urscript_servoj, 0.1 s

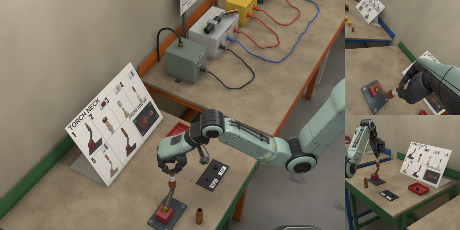R joints -32 15 113 -6 -91 9, 554 296 232, 0 0 -100, 93 36 0, 0, tips 15 44 148, 22 67 149, 8 53 77, -13 50 68. Torso joints 774. Camera 101 1042 1434, 35 -59 -73, -87 -50 -2
servoj([-0.5624, 0.2558, 1.9654, -0.1098, -1.5836, 0.1541])
rq_move(255)
set_thumb([0.015, 0.044, 0.148])
set_index([0.022, 0.067, 0.149])
set_middle([0.008, 0.053, 0.077])
set_ring([-0.013, 0.050, 0.068])
set_torso([0.774])

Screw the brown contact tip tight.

servoj([-0.6584, 0.2769, 1.9359, -0.3592, -1.6539, 0.4771])
set_thumb([0.025, 0.066, 0.140])
set_index([0.024, 0.050, 0.141])
set_middle([0.008, 0.054, 0.077])
set_ring([-0.013, 0.051, 0.067])
